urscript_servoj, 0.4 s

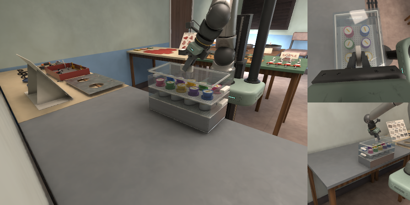R joints -8 10 9 114 -33 72 121, 437 3 229, -4 -53 -85, -100 -1 5, 16. Torso joints 472. Base. Camera 1039 396 405, -63 -64 -43, -70 72 -4
servoj([-0.1455, 0.1767, 0.1606, 1.9921, -0.5761, 1.2583, 2.1138])
rq_move(218)
set_torso([0.472])
set_base([0.000, 0.000, 0.0000])

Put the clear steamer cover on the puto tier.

servoj([-0.1474, 0.1834, 0.1602, 1.9982, -0.5789, 1.2486, 2.1200])
rq_move(233)
